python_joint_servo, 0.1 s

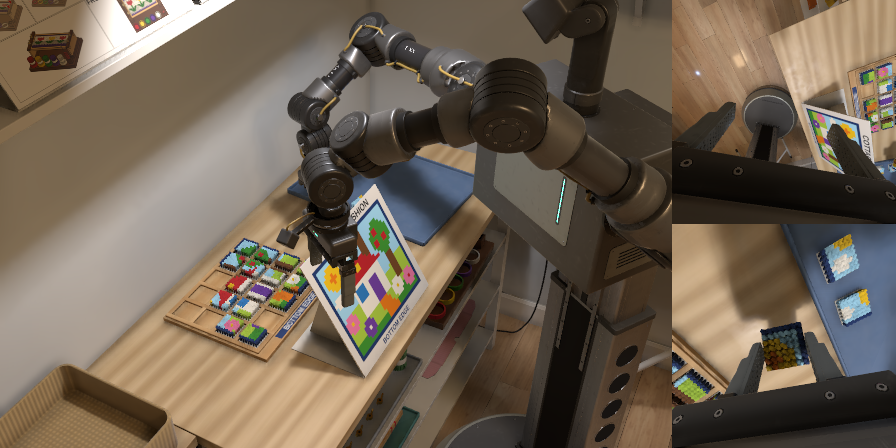R joints 40 89 -75 98 -63 -12 -4, 255 -646 108, -12 -12 -99, -96 -22 14, 49. L joints 136 -13 -139 83 -31 50 -166, 536 -19 436, 0 0 -100, 0 -100 0, 110. Torso joints 846. Base. Camera 959 887 1330, -34 -71 -61, -89 45 -3
right.servo_j([0.691, 1.546, -1.312, 1.718, -1.095, -0.203, -0.077])
right.gripper.move(0.049)
left.servo_j([2.376, -0.233, -2.433, 1.457, -0.533, 0.877, -2.893])
left.gripper.move(0.110)
torso.move(0.846)
base.move(0.000, 0.000, 0.000)

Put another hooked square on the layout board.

right.servo_j([0.761, 1.469, -1.238, 1.651, -1.122, -0.150, -0.414])
right.gripper.move(0.039)
